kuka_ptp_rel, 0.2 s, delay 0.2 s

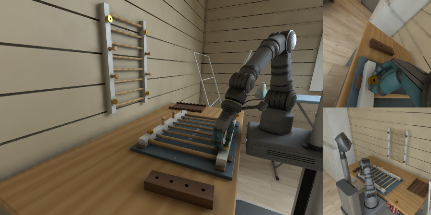R joints -60 15 5 110 -6 27 9, 251 412 61, -8 -12 -99, 50 86 -14, 19, tips 12 23 104, 20 55 105, 5 53 104. Torso joints 494. Base. Camera 207 930 309, 46 -85 -24, -88 -47 0

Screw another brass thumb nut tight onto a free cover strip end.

PTP_REL {A1 -7.34, A2 3.60, A3 -4.46, A4 -4.52, A5 -4.35, A6 11.64, A7 26.08}
GRIP(3.8)
